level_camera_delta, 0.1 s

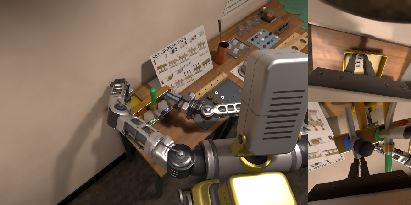R 57 869 646, -85 0 53, -53 0 -85, 7. L -189 1041 719, 1 99 15, 76 -11 64, 22. Base. Camera 1052, -2 82 57, 100 3 0

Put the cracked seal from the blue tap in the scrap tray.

R500500500500500500519 L499500500500500500512
